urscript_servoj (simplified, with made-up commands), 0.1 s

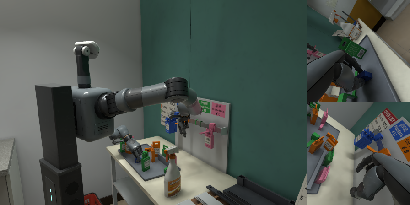R joints 86 97 -106 106 -66 27 143, 539 -284 231, 12 -13 -98, 71 70 0, 27, tips 17 16 123, 26 77 125, 6 44 74, -13 40 66. L joints 57 55 -103 115 38 -5 -8, 405 -11 35, 26 -26 -93, 21 96 -21, 3, tips 17 -33 123, 25 -61 125, 6 -45 64, -14 -43 56. Torso joints 684. Base. Camera -526 -975 667, 74 65 -18, 66 -75 -2
right: servoj([1.5063, 1.6863, -1.8527, 1.8542, -1.1513, 0.4717, 2.5012])
right: rq_move(182)
right: set_thumb([0.017, 0.016, 0.123])
right: set_index([0.026, 0.077, 0.125])
right: set_middle([0.006, 0.044, 0.074])
right: set_ring([-0.013, 0.040, 0.066])
left: servoj([0.9949, 0.9683, -1.8018, 2.0146, 0.6588, -0.0811, -0.1345])
left: rq_move(246)
left: set_thumb([0.017, -0.033, 0.123])
left: set_index([0.025, -0.061, 0.125])
left: set_middle([0.006, -0.045, 0.064])
left: set_ring([-0.014, -0.043, 0.056])
set_torso([0.684])
set_base([0.000, 0.000, 0.0000])

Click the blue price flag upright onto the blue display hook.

right: rq_move(183)
right: set_index([0.027, 0.077, 0.124])
right: set_ring([-0.013, 0.040, 0.065])
left: servoj([0.9953, 0.9677, -1.8023, 2.0137, 0.6593, -0.0803, -0.1346])
left: rq_move(233)
left: set_thumb([0.017, -0.029, 0.123])
left: set_index([0.025, -0.065, 0.125])
left: set_ring([-0.013, -0.043, 0.056])
set_base([0.000, 0.000, 0.0002])
